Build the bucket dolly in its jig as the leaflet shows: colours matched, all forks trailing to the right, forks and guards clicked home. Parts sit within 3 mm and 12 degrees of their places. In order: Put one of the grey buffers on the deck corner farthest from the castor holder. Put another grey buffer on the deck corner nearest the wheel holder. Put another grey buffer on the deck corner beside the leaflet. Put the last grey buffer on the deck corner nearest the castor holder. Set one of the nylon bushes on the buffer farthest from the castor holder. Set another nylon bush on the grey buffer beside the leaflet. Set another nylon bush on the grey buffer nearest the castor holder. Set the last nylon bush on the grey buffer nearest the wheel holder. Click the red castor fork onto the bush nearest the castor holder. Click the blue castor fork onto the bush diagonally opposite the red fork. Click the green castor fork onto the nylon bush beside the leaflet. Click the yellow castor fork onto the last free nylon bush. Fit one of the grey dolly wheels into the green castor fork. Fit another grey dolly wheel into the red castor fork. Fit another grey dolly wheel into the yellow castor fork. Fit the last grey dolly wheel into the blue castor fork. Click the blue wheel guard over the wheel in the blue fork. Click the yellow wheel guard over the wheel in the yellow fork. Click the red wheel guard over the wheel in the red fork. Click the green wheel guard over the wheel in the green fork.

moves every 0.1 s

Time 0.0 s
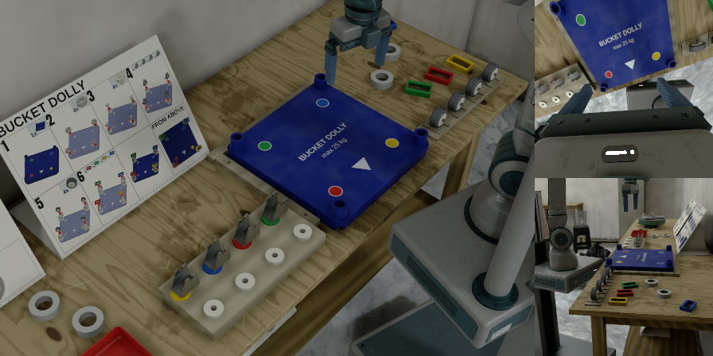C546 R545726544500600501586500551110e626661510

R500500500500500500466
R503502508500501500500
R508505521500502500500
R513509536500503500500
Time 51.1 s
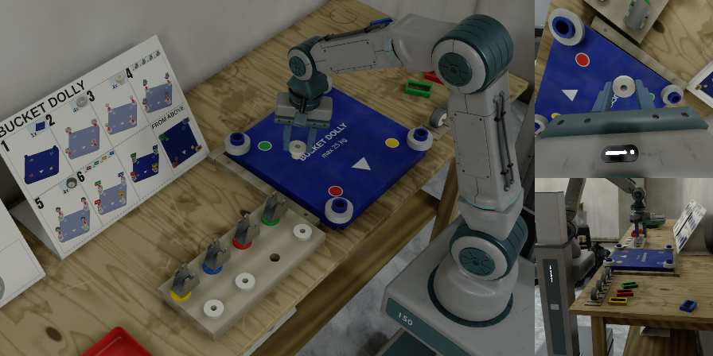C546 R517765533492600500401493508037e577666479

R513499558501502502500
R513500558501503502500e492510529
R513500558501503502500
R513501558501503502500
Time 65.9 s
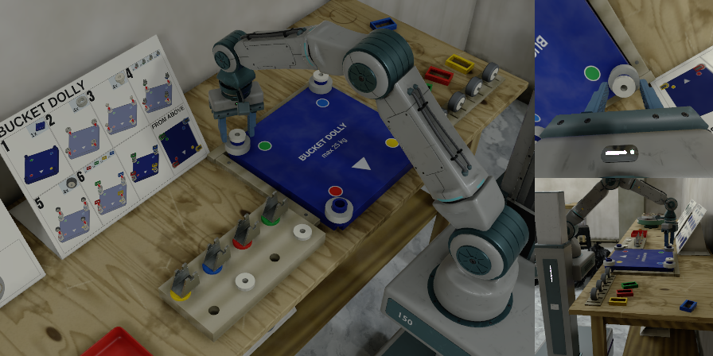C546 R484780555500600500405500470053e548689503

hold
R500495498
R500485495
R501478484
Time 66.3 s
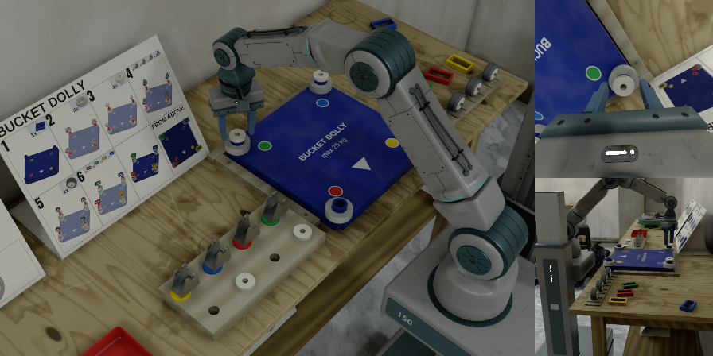C546 R484778554500600500405500470053e548688502

R502478467
R503484450500500500504
R504488441
R505492439
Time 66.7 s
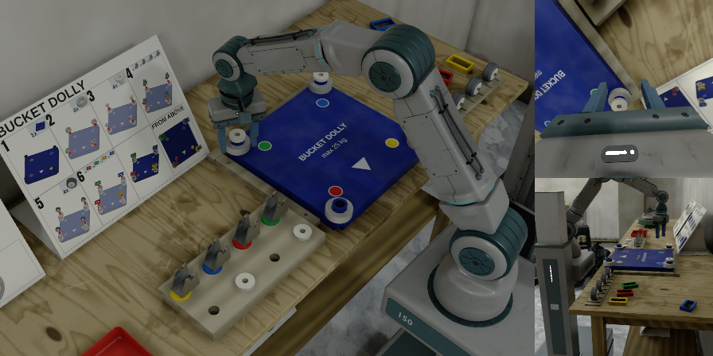C546 R485770534500600500405500470057e554680492

R504494439
R504496438
R504497438
R505498438
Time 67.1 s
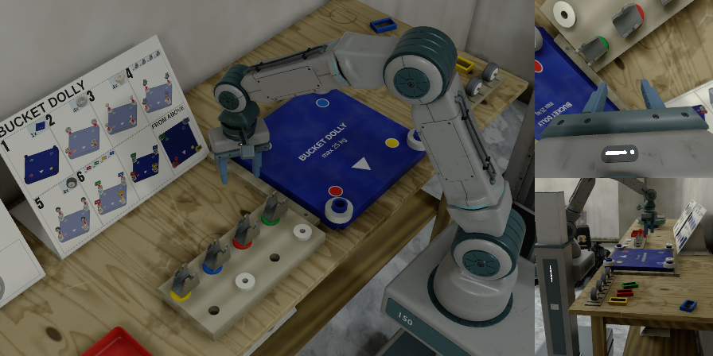C546 R487769509500600500405500470057e560673480

R504499438
R504500438
R504502439
R504503439
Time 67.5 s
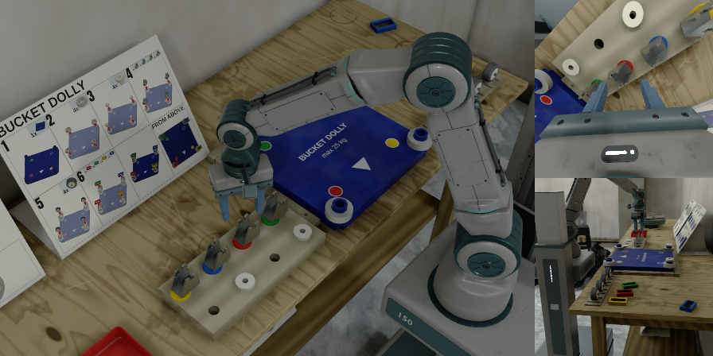C546 R488769484500600500405500470057e564669471

R504505439
R504508443
R503512451
R502518465
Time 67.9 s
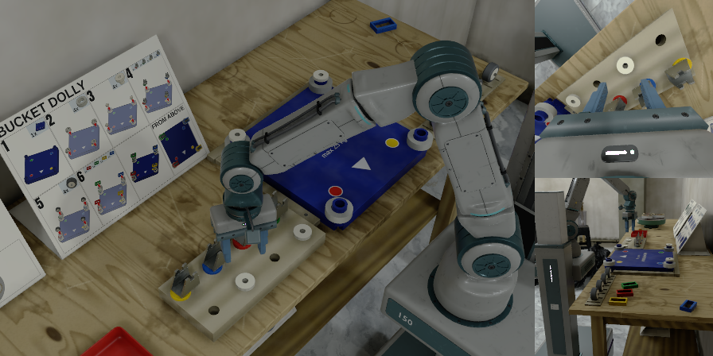C546 R490772464500600500405500470057e565668464

R501526482
R501529495
R500524501
R500514501
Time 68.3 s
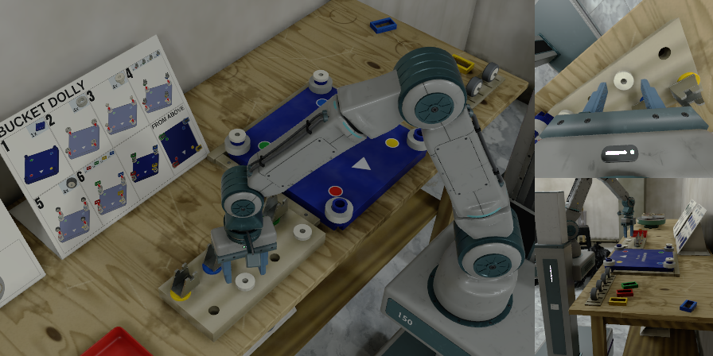C546 R490783460500600500405500470057e560670463

hold
R500501500
hold
hold
R500506500
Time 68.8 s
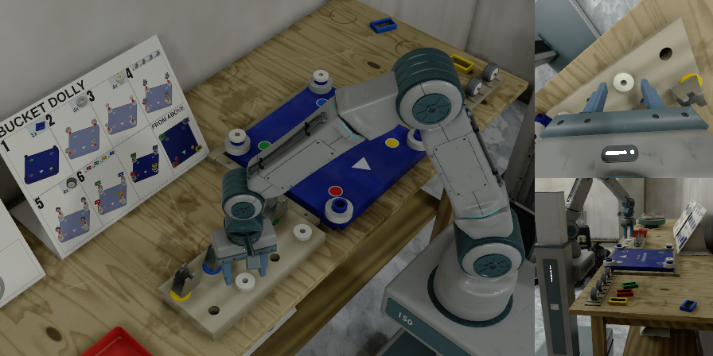C546 R490784460500600500405500470057e559671463

R500512500
R500514500
R500509500
R500504500
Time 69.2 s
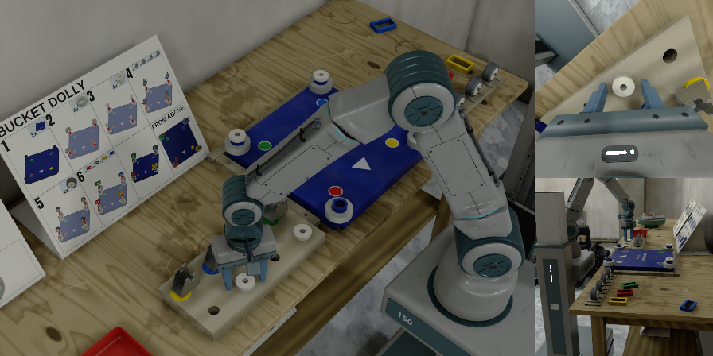C546 R490788460500600500405500470057e557672464

hold
hold
R500500500501500500467
hold
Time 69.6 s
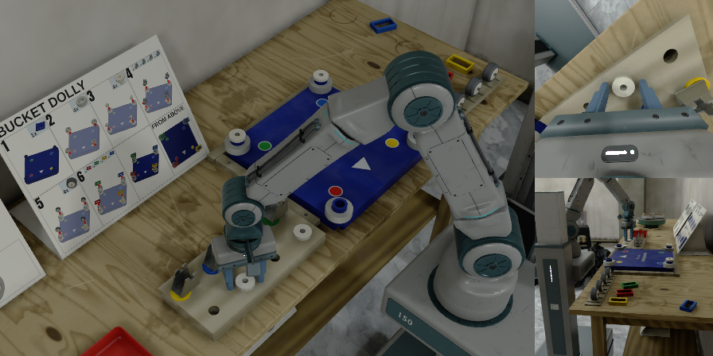C546 R490788460500600500405500470051e556672463

hold
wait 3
R500486500
R502471502
R510459509500500499500
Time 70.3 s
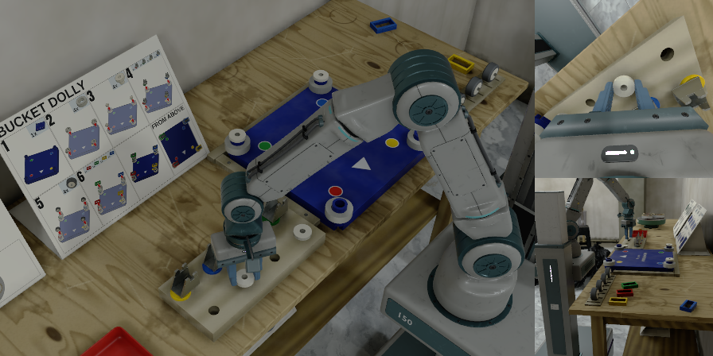C546 R490783460500600501405500470035e559671463

R520460518500500497500
R531466529501500496500
R538475536501500496500
R543483540501500496500
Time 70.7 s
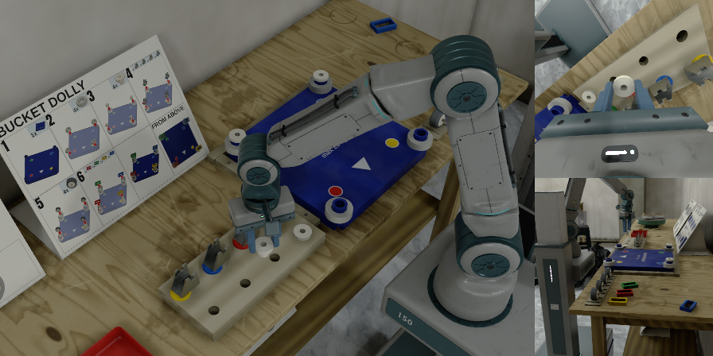C546 R499771468503600501405504470035e574665464

R544488541501500495500
R544493541502500495500
R544496541502500496500
R545499541501500496500
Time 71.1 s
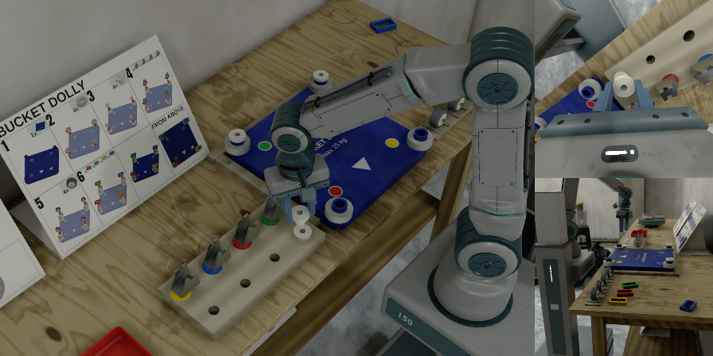C546 R516766485509600503405510470035e586662465

R544502541501500496500
R540507537502500495500
R534511531502500495500
R522512520
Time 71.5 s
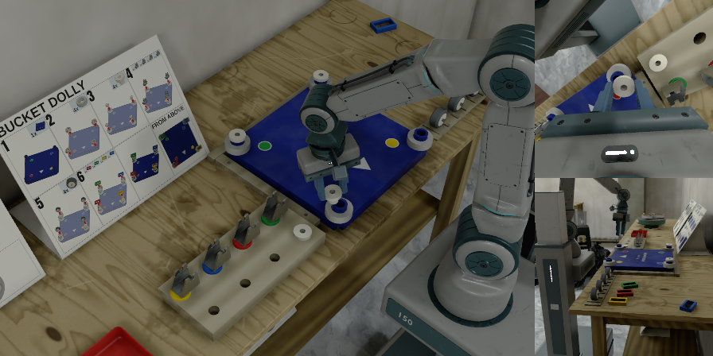C546 R535768501515599505406516470035e591662466

R510511510
R502507502
R500503500
hold
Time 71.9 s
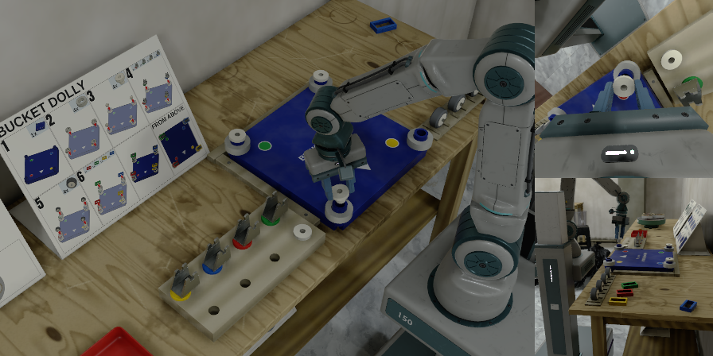C546 R537771504517598505406517470035e590662466

hold
R499501500
R500503500
R500505501501500500500
R500506501
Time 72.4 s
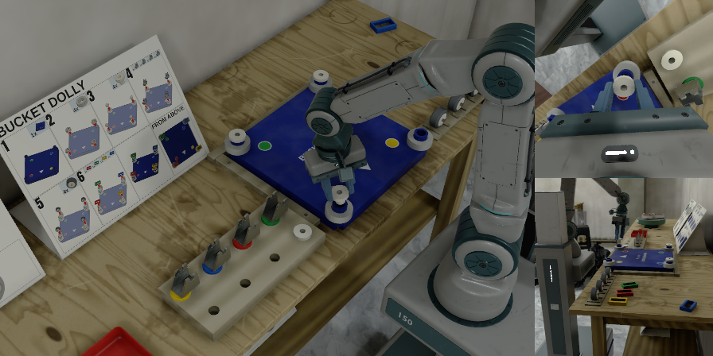C546 R537773504516598506406517470035e589662467

R500507500
R499507499
R500506499499500501500
R500504500498500505500
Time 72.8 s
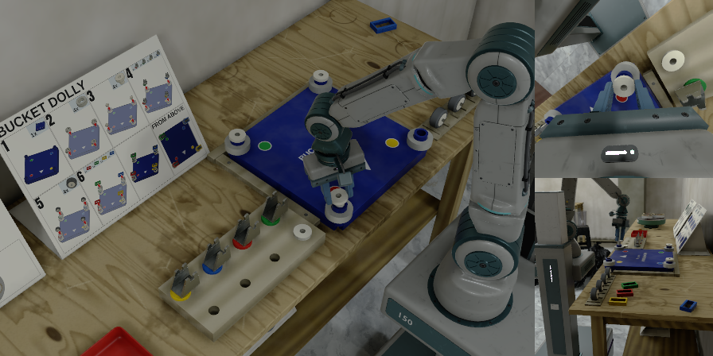C546 R537775504516599506406517470035e588662467

R502503501497500509500
R502503501497500511500
R502504500497500509500
R501505500498500507500
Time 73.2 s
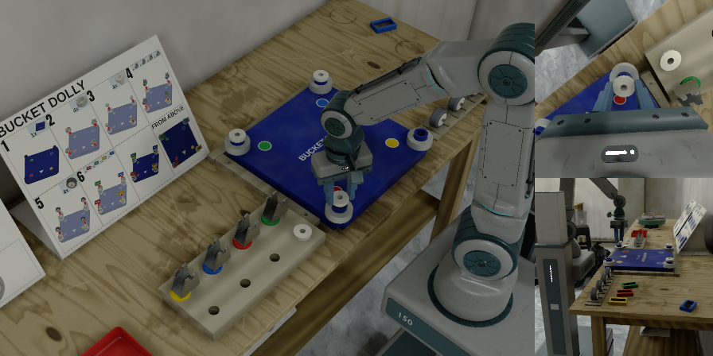C546 R538777504504600502405504470035e592662466

R501505501499500504500
R500505501
R500505500
R500505499
